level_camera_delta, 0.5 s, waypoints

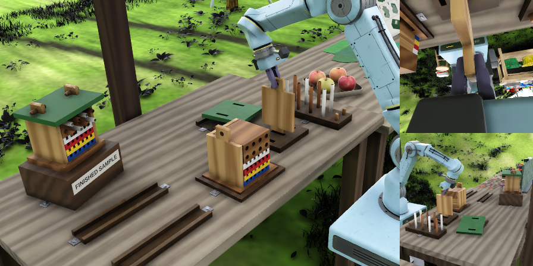R 191 576 1366, 30 91 -30, 70 0 71, 12. Base. Camera 771, -4 47 88, 100 8 0

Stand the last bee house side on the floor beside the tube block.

R460477418500500500488 B500500500
